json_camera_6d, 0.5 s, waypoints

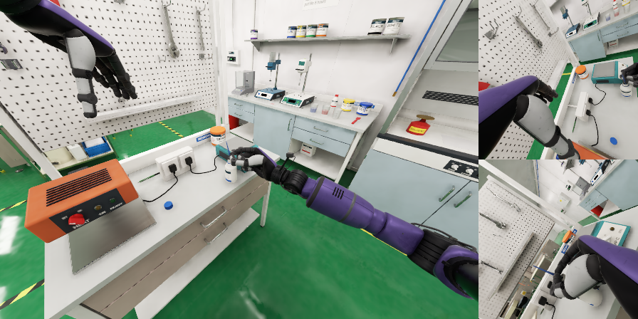R -48 -17 807, -100 -5 -3, 0 -51 86, 0, tips 30 70 196, 32 93 198, 12 79 110, -17 75 98, -39 73 89. L -415 -195 524, 0 82 58, 0 58 -82, 168, tips 26 19 216, 37 -183 218, 7 -183 219, -22 -184 213, -49 -181 180. Camera 614, 0 -82 -58
{"right": {"position": [-0.048, -0.017, 0.807], "rotation": [0.061, -0.861, -0.506, 0.003, -0.507, 0.862], "gripper": 0.000, "thumb": [0.030, 0.070, 0.196], "index": [0.032, 0.093, 0.198], "middle": [0.012, 0.079, 0.110], "ring": [-0.017, 0.075, 0.098], "little": [-0.039, 0.073, 0.089]}, "left": {"position": [-0.415, -0.195, 0.524], "rotation": [1.000, 0.004, 0.000, -0.002, 0.575, -0.818], "gripper": 0.168, "thumb": [0.026, 0.019, 0.216], "index": [0.037, -0.183, 0.218], "middle": [0.007, -0.183, 0.219], "ring": [-0.022, -0.184, 0.213], "little": [-0.049, -0.181, 0.180]}}

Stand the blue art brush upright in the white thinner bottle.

{"right": {"position": [-0.044, -0.017, 0.806], "rotation": [0.060, -0.861, -0.506, 0.003, -0.507, 0.862], "gripper": 0.012, "thumb": [0.030, 0.052, 0.196], "index": [0.030, 0.111, 0.198], "middle": [0.012, 0.076, 0.122], "ring": [-0.017, 0.073, 0.105], "little": [-0.039, 0.072, 0.095]}, "left": {"position": [-0.415, -0.195, 0.524], "rotation": [1.000, 0.003, 0.000, -0.002, 0.576, -0.817], "gripper": 0.168, "thumb": [0.026, 0.019, 0.216], "index": [0.037, -0.183, 0.218], "middle": [0.007, -0.183, 0.219], "ring": [-0.022, -0.184, 0.213], "little": [-0.049, -0.181, 0.180]}}
